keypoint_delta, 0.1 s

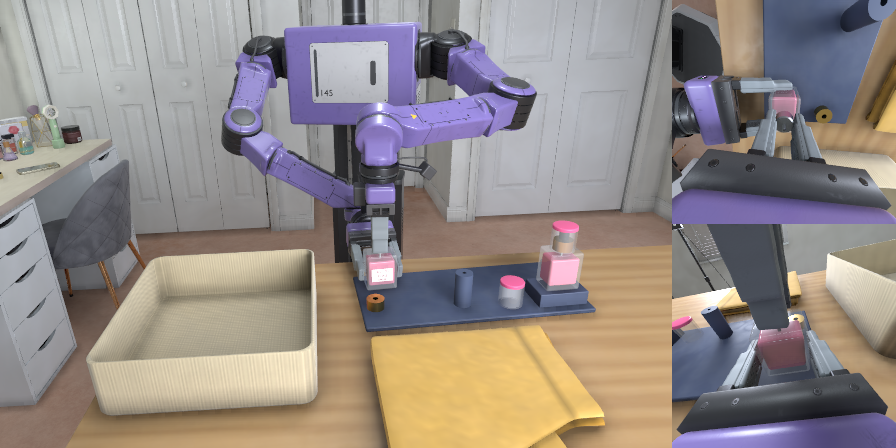R 66 451 839, 11 25 -96, -99 0 -12, 62. L 66 393 835, 0 100 0, -3 0 -100, 24. Camera 491, -1 39 92, 100 4 0

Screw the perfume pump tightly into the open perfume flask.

R500500500490500499510500501 L500502499492500528513500473
